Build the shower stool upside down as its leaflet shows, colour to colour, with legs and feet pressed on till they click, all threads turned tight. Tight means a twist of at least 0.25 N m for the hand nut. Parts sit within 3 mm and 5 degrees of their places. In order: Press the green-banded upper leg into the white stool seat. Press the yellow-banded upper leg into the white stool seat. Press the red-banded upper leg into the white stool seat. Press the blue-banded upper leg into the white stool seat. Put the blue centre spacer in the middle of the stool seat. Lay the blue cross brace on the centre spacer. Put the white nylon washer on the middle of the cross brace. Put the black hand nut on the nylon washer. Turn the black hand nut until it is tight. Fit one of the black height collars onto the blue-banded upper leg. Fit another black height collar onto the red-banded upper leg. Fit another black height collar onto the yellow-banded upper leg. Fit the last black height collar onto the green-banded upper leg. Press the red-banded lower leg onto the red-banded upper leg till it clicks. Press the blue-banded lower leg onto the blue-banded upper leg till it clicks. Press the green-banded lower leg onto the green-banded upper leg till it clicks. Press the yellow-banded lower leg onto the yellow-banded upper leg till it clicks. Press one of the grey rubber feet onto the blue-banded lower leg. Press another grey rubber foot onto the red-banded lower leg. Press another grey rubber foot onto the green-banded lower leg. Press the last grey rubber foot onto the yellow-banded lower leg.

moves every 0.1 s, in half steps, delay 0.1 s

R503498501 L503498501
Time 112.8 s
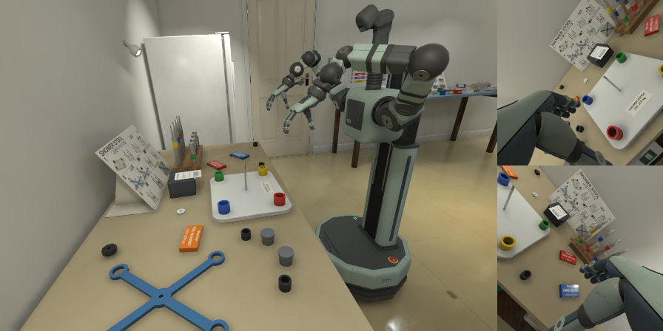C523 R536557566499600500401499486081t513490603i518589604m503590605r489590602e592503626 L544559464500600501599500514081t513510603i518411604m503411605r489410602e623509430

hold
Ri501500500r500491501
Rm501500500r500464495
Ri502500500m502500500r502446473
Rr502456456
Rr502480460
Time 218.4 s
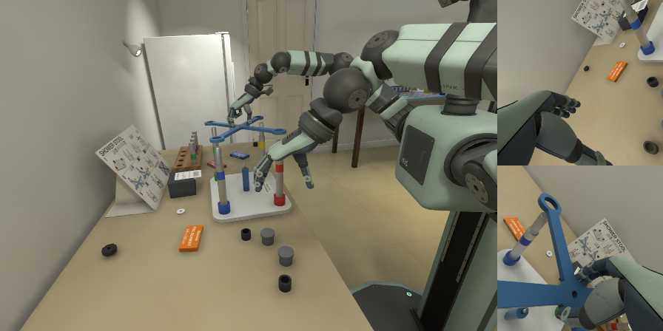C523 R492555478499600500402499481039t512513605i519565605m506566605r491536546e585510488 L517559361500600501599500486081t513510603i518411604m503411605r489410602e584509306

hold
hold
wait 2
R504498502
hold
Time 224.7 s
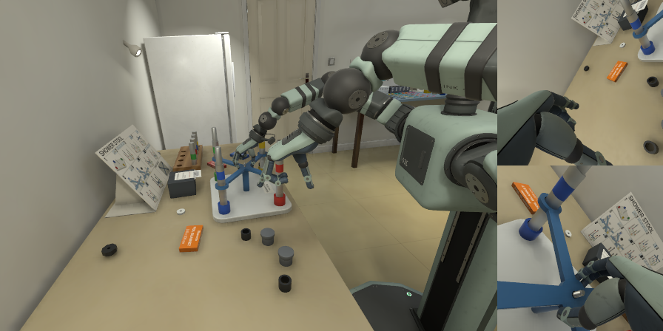C523 R493598478498600501401498486039t513513605i519565605m505565605r491536546e581526499 L517559361500600501599500486061t513510603i513412604m505462572r491465572e584509306

Lm500501495r500500495
Rt502516497i499493499m500492498 L501502497t500499501i500502501
Rt500505500i500498500m500497500 L486516486500498500500t500495501i500505501m500500497
Rt500499500i500501500m500501500 L469536468500496500500t500492501i500509498r500500499
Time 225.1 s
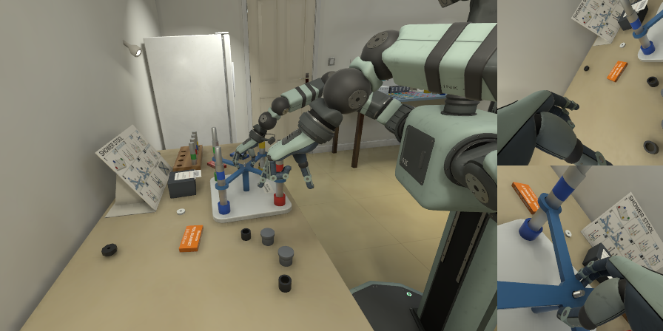C523 R493598478498600501401498486039t513513605i519565605m505566605r491536546e581526499 L517559361500600501599500486060t513510603i513413604m505464564r491467556e584509306

L451554451500494500500t500490497i500510493
Ri500501500m500501500 L440564441500494500500t500490494i500510489
Rt501500500i500501500 L434570436500494500500t500493494i500509489
Rt500498500i500503500m500503500 L435570438500494500500i500503494
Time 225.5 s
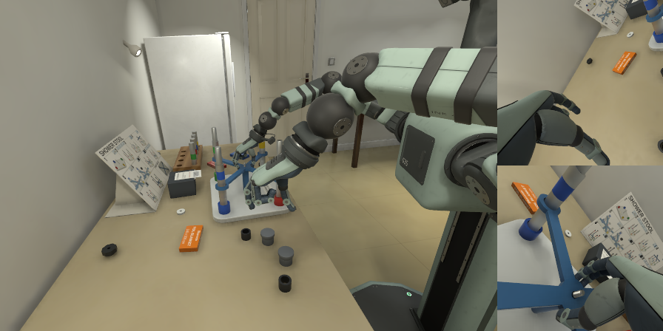C523 R493598478498600501401498486043t512511605i520567605m505567605r491536546e581526499 L508569352500600501599500489042t512499602i513426599m505463562r491467555e580515303

Rt500493500i500507500m500507500r500499502 L437570436501494502500i500503496
R503496501t500490500i500509500m500509500r500498505 L437570436499494503500t499505491
R503490501i500508500m500508500r500498506 L435570438498492501500t499500488i500502499
R503480501m500504500r500498505 L435570438498492501500
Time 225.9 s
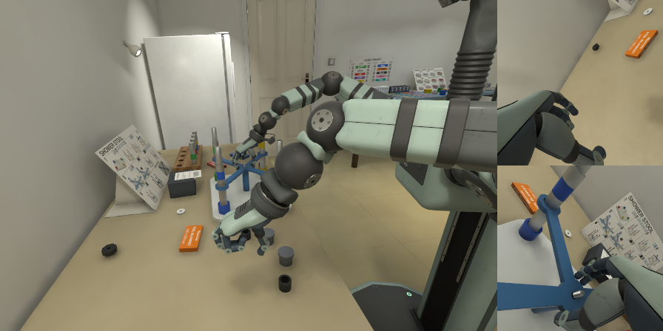C523 R493598478498600501401498486055t512505605i520573605m505574606r491535548e581526499 L494584338500600501600500493034t513495600i513432591m505463562r491467555e575524301

R503472501r500499504 L437568441500494500500t500496494
R503464501r500500503 L441564443501494502500t500496496
R509456503500502500500 L453550454t500499500i500501500
R521450510500508500500 L467536469499496503500t500495500i500506499m500500499r500499499
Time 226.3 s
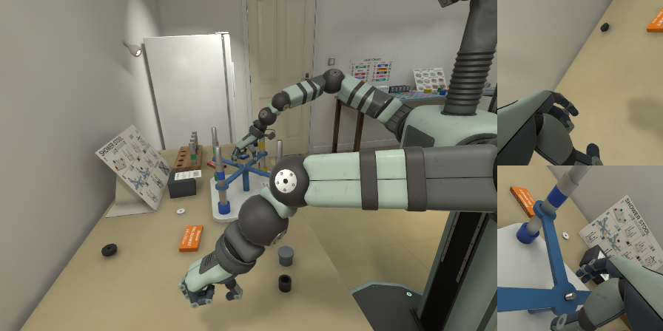C523 R493592478498600501401498486064t512501605i520577605m505577606r491533554e583523499 L480599326501600500600499498030t513491591i513433591m505463562r491467555e568531304

R551454524500518500500 L486516486t500499500i499500500m500500501r500499500
R579464536500526500500 L498502497i500499500m500500501
R595474545499532498500e567482544 L504496502500500500500r500500501
R596476547499534498500e566488542 L502496503
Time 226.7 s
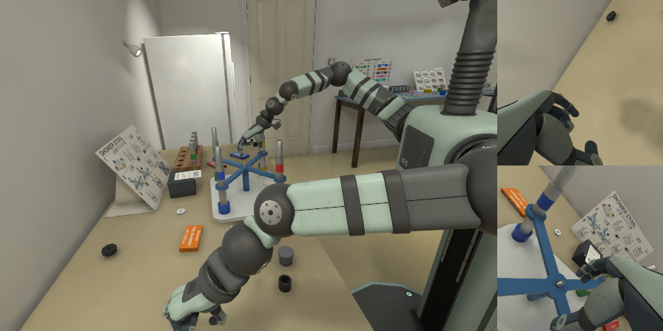C523 R502584482498600501400498498064t512500605i520577605m505577606r491534555e592517503 L475604321500600500600500500027t513488591i513434591m505464563r491466555e565534305

R595478545499534498500e567490537 Lm500500499
R594480544501534497500e566492531
R594480544501532497500
R587480541501530497500
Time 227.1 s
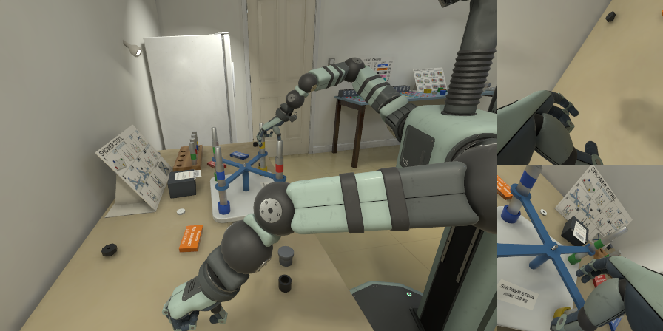C523 R522580491499600501402499522064t512500605i520577605m505577606r491534555e607515512 L475604321501600500600499500028t513489591i513433591m505463562r491466556e564534306

R569484531499524498500
R550488522499518498500
R528494513
hold
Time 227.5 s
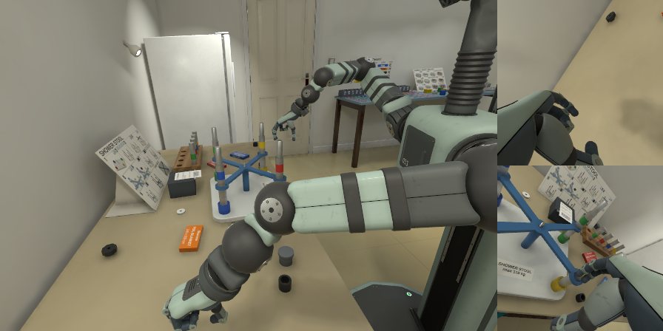C523 R536577498500600500408500539064t512500605i520577605m505577606r491534555e618515516 L475604321500600500600500500028t513489591i513433591m505463562r491466556e564534306

hold
hold
hold
hold
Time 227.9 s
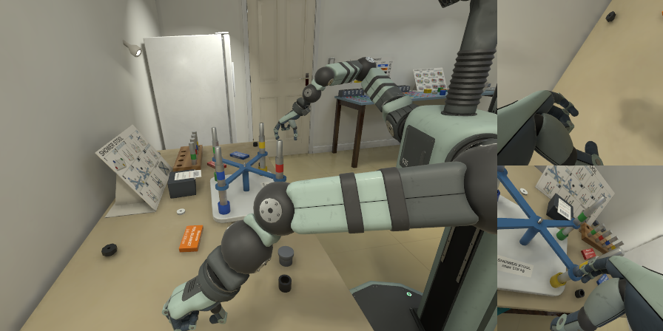C523 R537576498500600500408500540064t512500605i520577605m505577606r491534555e619515516 L475604321500600500600500500028t513489591i513433591m505463562r491466556e564534306

L504496499
hold
hold
L503498501
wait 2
B501500497
B504501488
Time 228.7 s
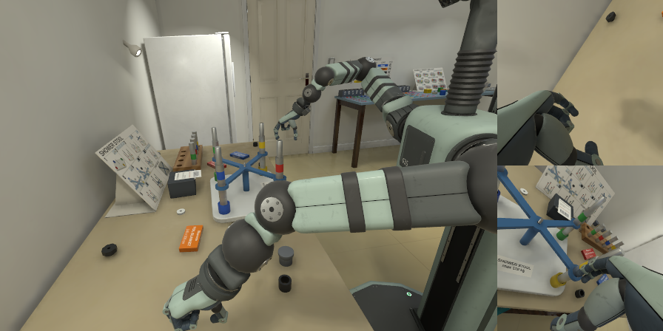C523 R537576498500600500408500540064t512500605i520577605m505577606r491534555e619515516 L475604321500600500600500500028t513489591i513433591m505463562r491466556e565534306

B509501475
B514501462
B518501450
B521502439
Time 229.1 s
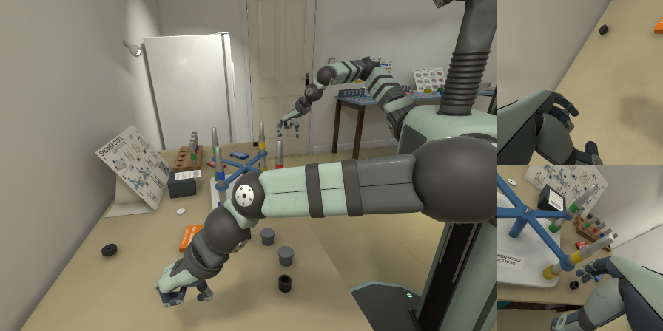C523 R542576507500600500412500547064t512500605i520577605m505577606r491534555e622515518 L465604335500600500600500492028t513489591i513433591m505463562r491466556e555534311

B524502431
B526502425
B527502422
B528502420
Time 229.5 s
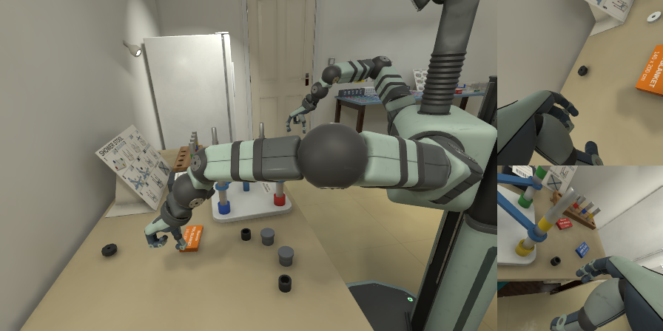C523 R555576526500600500423500564064t512500605i520577605m505577606r491534555e636515521 L446604373500600500596500472028t513489591i513433591m505463562r491466556e530534330

B528502421
B526501426
B523501432
B521502439
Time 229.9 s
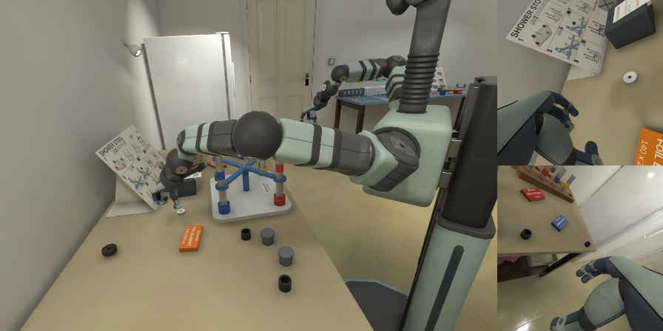C523 R573577544500600500439500579064t512500605i520577605m505577606r491534555e651515521 L433604419500600500587499451028t513489591i513433591m505463562r491466556e506534359

B517502450
B513501463
B509501475
B504501488
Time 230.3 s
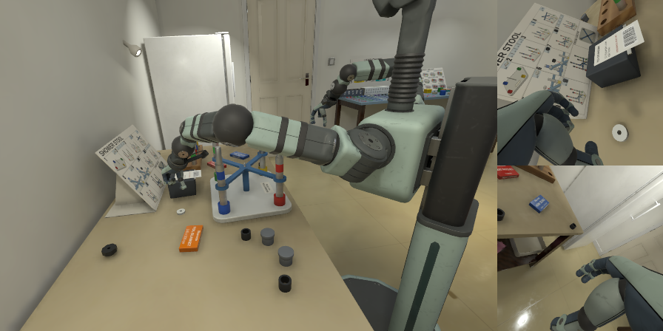C523 R586577553500600500450500587064t512500605i520577605m505577606r491534555e662515519 L431604448500600500580499440028t513489591i513433591m505463562r491466556e494534380

hold
hold
hold
hold
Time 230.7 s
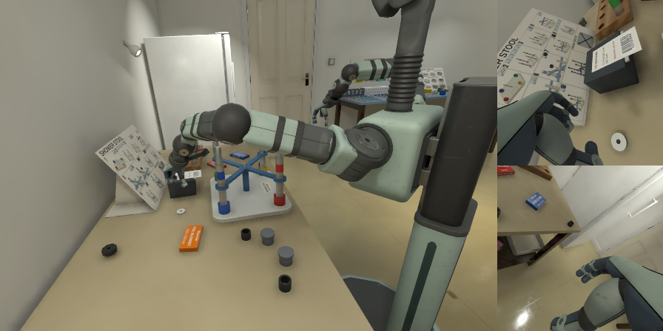C523 R588576553500600500451500587064t512500605i520577605m505577606r491534555e663515518 L431603450500600500579500439028t513489591i513433591m505463562r491466556e492534383

hold
hold
hold
L501524494
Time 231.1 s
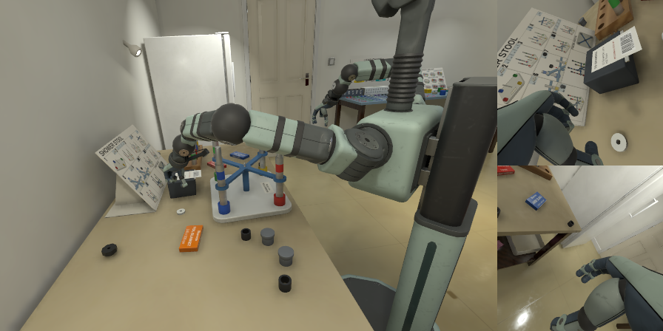C523 R588577553500600500451500587064t512500605i520577605m505577606r491534555e663515518 L431604450500600500579500439028t513489591i513433591m505463562r491466556e492534384

L500554493
L499580491
L499586491501498502500
L502578492
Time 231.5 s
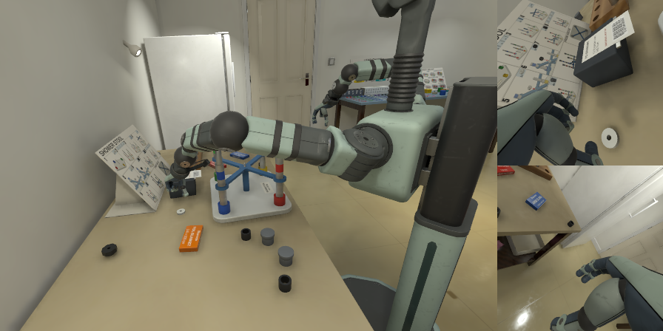C523 R588576553500600500451500587064t512500605i520577605m505577606r491534555e663515518 L430616449500600500579499439028t513489591i513433591m505463562r491466556e491538384

L502554496
L502526499
hold
L502498499
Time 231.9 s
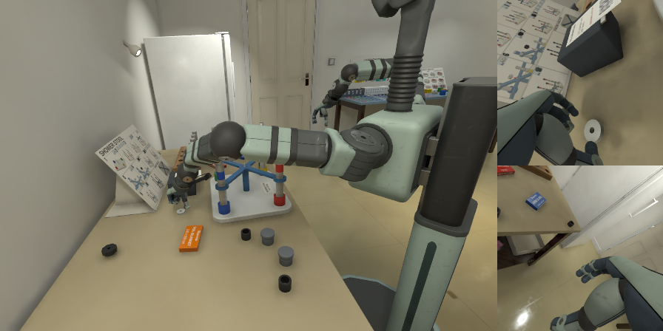C523 R588576553500600500451500587064t512500605i520577605m505577606r491534555e663515518 L430626448500600500580500440028t513489591i513433591m505463562r491466556e490544385

hold
L502500499
L502512499
L501526497502500499500
L501532497
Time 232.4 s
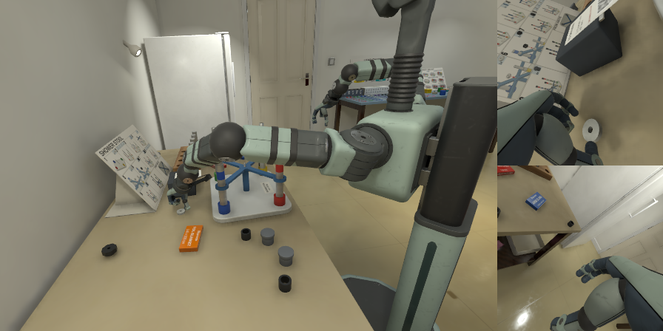C523 R588576553500600500451500587064t512500605i520577605m505577606r491534555e663515518 L430628448500600500580500440028t513489591i513433591m505463562r491466556e489544386

L501526497
L502514499
L502502499500500500500
hold
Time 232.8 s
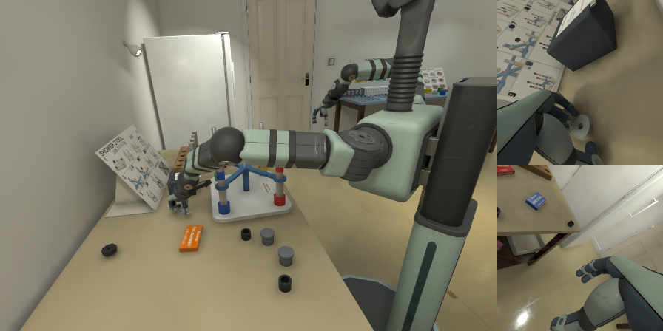C523 R588576553500600500451500587064t512500605i520577605m505577606r491534555e663515518 L430632448500600501580500440028t513489591i513433591m505463562r491466556e489547387

L502498499
hold
L502500499
L502502499
hold
L502502499t500497499i500502500
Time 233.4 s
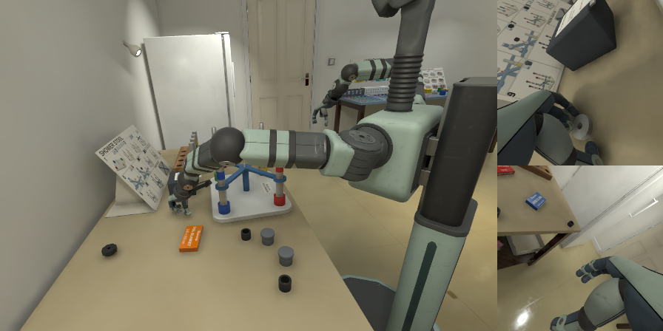C523 R588576553500600500451500587064t512500605i520577605m505577606r491534555e663515518 L430633448500600500580500440028t513489591i513433591m505463562r491466556e489547387

Lt501494499i501505500
Lt501491499i501508500
Lt501489500i501510500
Lt501492500i500505500
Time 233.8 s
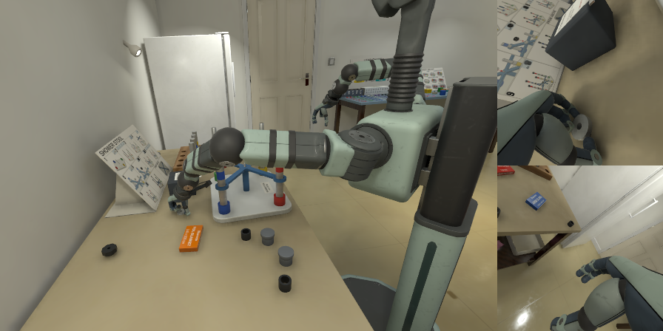C523 R588576553500600500451500587064t512500605i520577605m505577606r491534555e663515518 L430633448500600501580500440018t514482590i514439591m505463562r491466556e489548387

Lt500498501i499500500
Lt499505500i500502499r500500499
L502502499t499504499i501505498m500500497r500500497
Lt500502499
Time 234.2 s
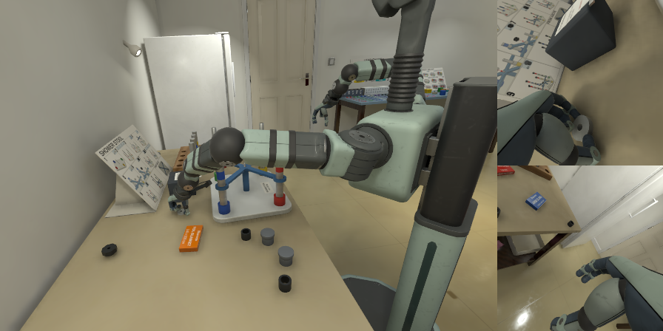C523 R588576553500600500451500587064t512500605i520577605m505577606r491534555e663515518 L430633448500600501580500440017t513482591i514441591m505463562r491466555e489548387

Lt501497499i501504500
L502500499t501496499i500503500m500500497r500500498
L502502499t500496499r500500498
Li500504499m500500497r500500498
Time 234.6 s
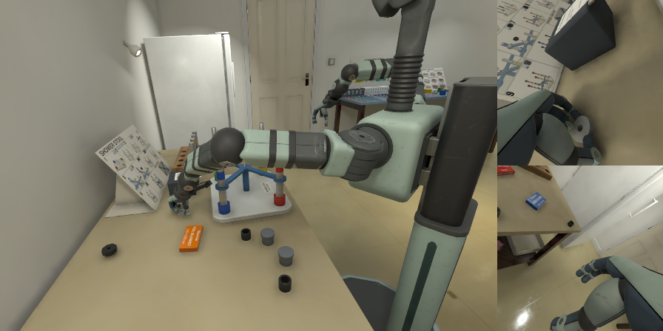C523 R588576553500600500451500587064t512500605i520577605m505577606r491534555e663515518 L430633448500600501580500440016t514482590i514443591m505463558r491466552e489548387

L502502499m500500497r500500498
Lr500500498
hold
hold
L502494499m500499499r500499499
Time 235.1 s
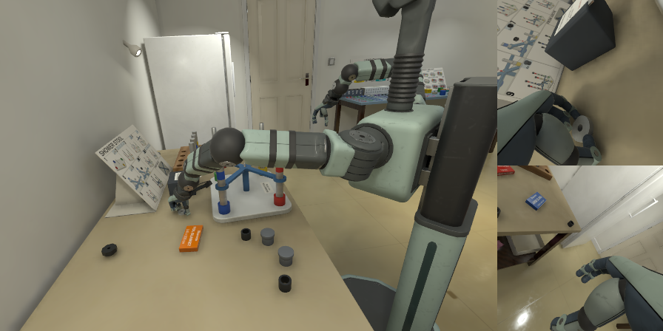C523 R588576553500600500451500587064t512500605i520577605m505577606r491534555e663515518 L430633448500600501580500440015t514481590i514443591m505463555r491466549e489548387

L502488499
L502478499
L502468499
L503450501
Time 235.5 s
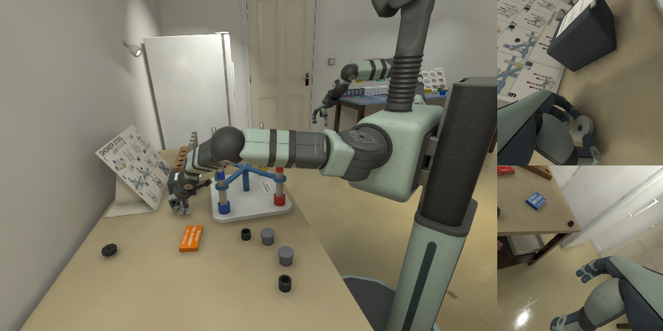C523 R588577553500600500451500587064t512500605i520577605m505577606r491534555e663515518 L430632448500600501580500440016t514481590i514443592m505462554r491465548e489547387

L507434503500502500500
L516414506500504500500
L525400510498506501500
L533392514498508501500
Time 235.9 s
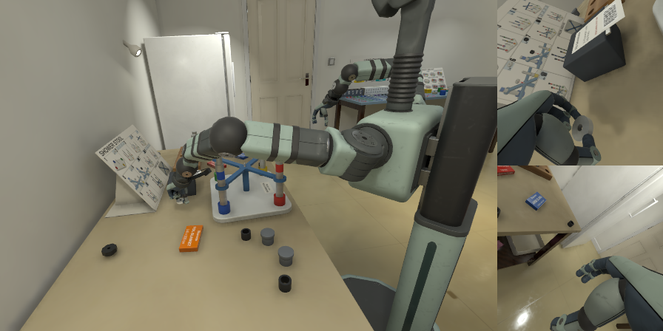C523 R588576553500600500451500587064t512500605i520577605m505577606r491534555e663515518 L431619449500600501579500439016t514481590i514443592m505462554r491465548e490540384

L537392516499508498500
L541392519499510498500e518456491
L548400521500512500500e517460493
L564420527500516500500
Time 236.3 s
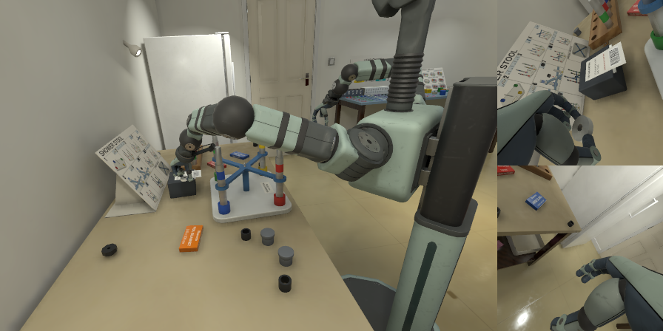C523 R588576553500600500451500587064t512500605i520577605m505577606r491534555e663515518 L439597453500600500575500434016t514481590i514443592m505462554r491465548e494529380

L582440537500518500500
L595462543499522498500
L601478544499524498500
L604492544500524500500
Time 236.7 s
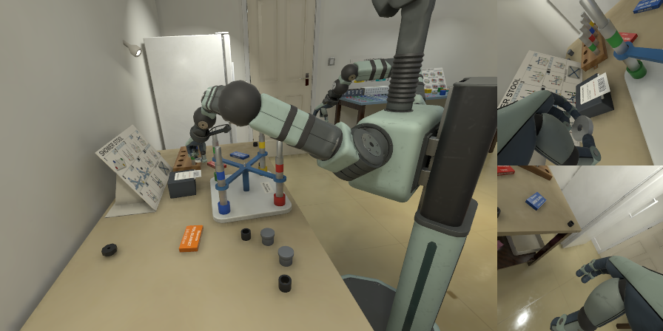C523 R588576553500600500451500587064t512500605i520577605m505577606r491534555e663515518 L454584460500600500566500425016t514481590i514443592m505462554r491465548e498521379

L605502546500524500500
L605508546502524499500
L601512544502524499500e500496529
L597520542502524499500e499500534
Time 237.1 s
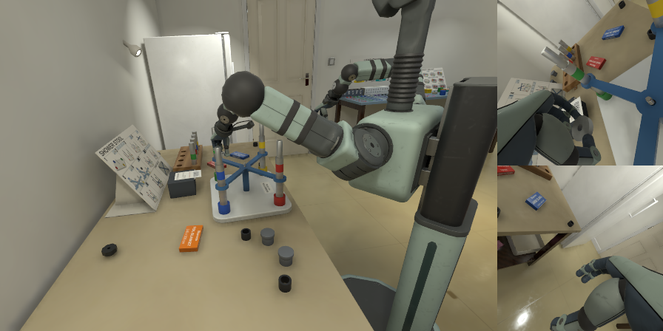C523 R588576553500600500451500587064t512500605i520577605m505577606r491534555e663515518 L476583470500600500552500415016t514481590i514443592m505462554r491465548e500518383

L584530536499520498500e498502540
L556538523499514498500
L527540511
L507528500
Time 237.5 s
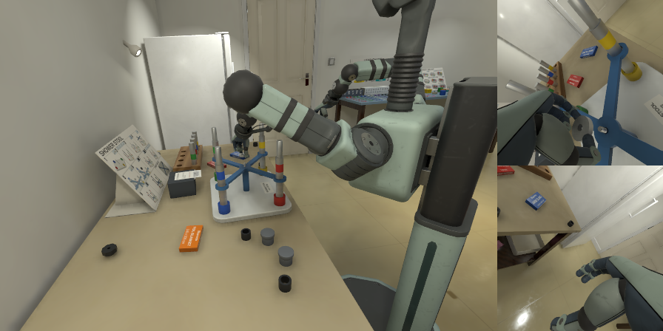C523 R588576553500600500451500587064t512500605i520577605m505577606r491534555e663515518 L492589478501600500539499408016t514481590i514443592m505462554r491465548e499518389

hold
hold
hold
hold
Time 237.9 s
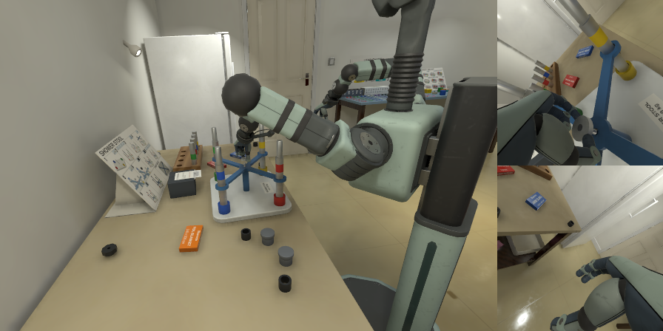C523 R588576553500600500451500587064t512500605i520577605m505577606r491534555e663515518 L493593478501600500539499408016t514481590i514443592m505462554r491465548e499519390

hold
L499500498
hold
L499500498
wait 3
L501500497501500502500
L499502498504500502500
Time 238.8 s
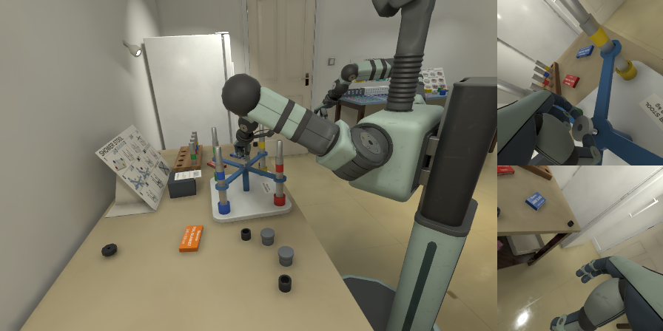C523 R588577553500600500451500587064t512500605i520577605m505577606r491534555e663515518 L493593478501600500539499408016t514481590i514443592m505462554r491465548e498519390

L499504498
L502504499503500501500
L502504499504500502500
L500504500504500502500
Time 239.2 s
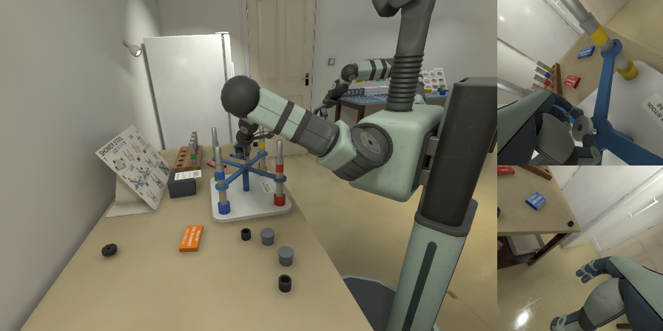C523 R588576553500600500451500587064t512500605i520577605m505577606r491534555e663515518 L493594478500600502539502408016t514481590i514443592m505462554r491465548e498520390

L500506500504502502500
L499506498
L501508497503500501500
L502510499
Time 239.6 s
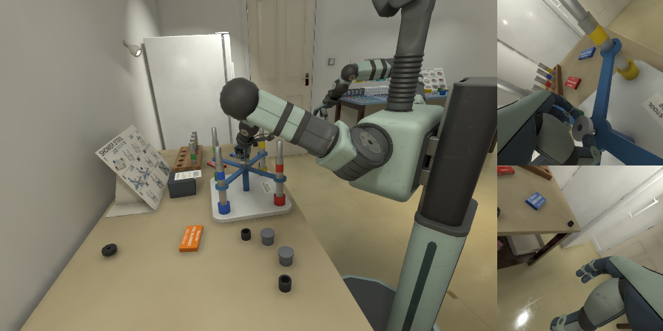C523 R588577553500600500451500587064t512500605i520577605m505577606r491534555e663515518 L492595478498600504538504408016t514481590i514443592m505462554r491465548e497521389

L502510499
L501510497
L501508497
hold
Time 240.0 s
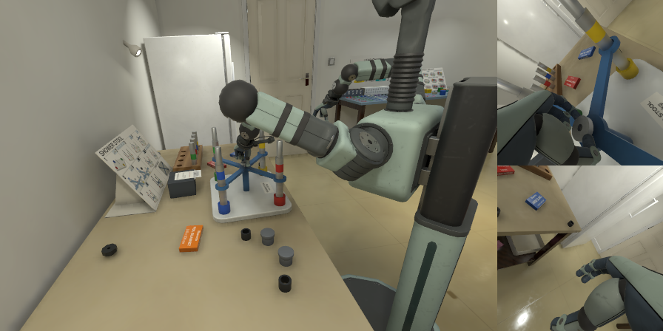C523 R588577553500600500451500587064t512500605i520577605m505577606r491534555e663515518 L492598478499600505539505408016t514481590i514443592m505462554r491465548e497522389

hold
hold
L502508499
L502514499
L502512499
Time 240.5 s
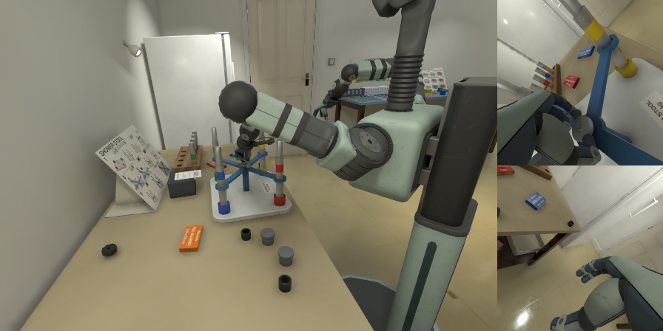C523 R588576553500600500451500587064t512500605i520577605m505577606r491534555e663515518 L493599478499600505539505408016t514481590i514443592m505462554r491465548e496523390

hold
hold
Lt500499500
Li500502500
Lt500501500i500499500
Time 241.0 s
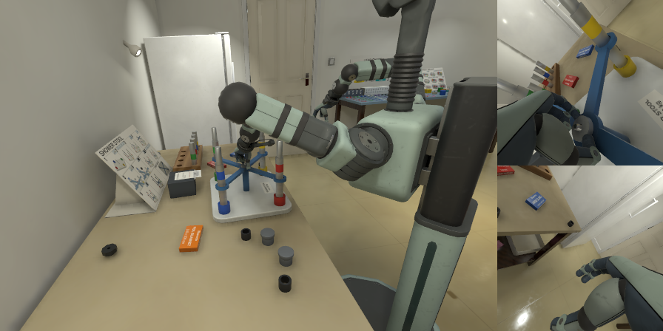C523 R588576553500600500451500587064t512500605i520577605m505577606r491534555e663515518 L493600479499600505539505408016t514481590i514442592m505462554r491465548e496524390

hold
L499500498500498500500t500502500i500499500
Li500499500
Lt500504500i500497500
L501498497t499508500i499491499m500501502r500501502
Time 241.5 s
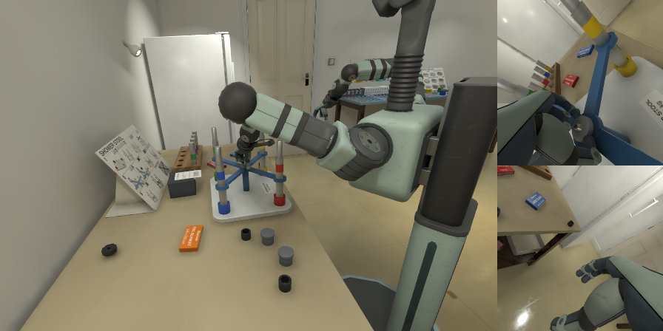C523 R588577553500600500451500587064t512500605i520577605m505577606r491534555e663515518 L492600479499600505539505408018t514482590i514441592m505462554r491465548e496524390

L502490499t498510500i499489499m500500505r500501504
L502482499500502500500t497509500i499493499m500501506r500501505
L502478499t499503500i499499500m500500505r500500504
L501484497t501498499m500500504r500500503
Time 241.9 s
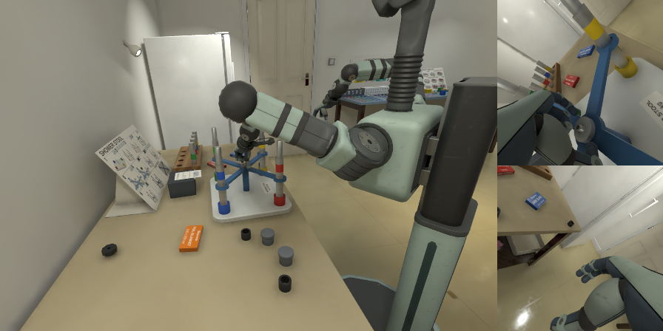C523 R588577553500600500451500587064t512500605i520577605m505577606r491534555e663515518 L493599479499600505539505408032t512491591i513431591m505463558r491466552e497523390

L501490497
Lt501498500i500501500
Lr500500501
hold
